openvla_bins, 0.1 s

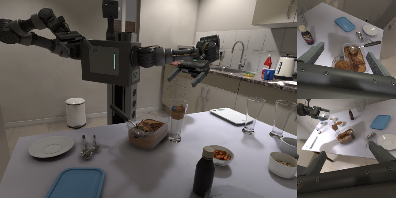R -333 -243 863, 69 64 -34, -65 35 -67, 110. L 133 -73 713, -65 64 -40, -67 -25 70, 110. Camera 404, 6 -95 -29

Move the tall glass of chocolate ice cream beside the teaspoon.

128 128 128 128 128 128 255 138 140 138 124 133 144 248
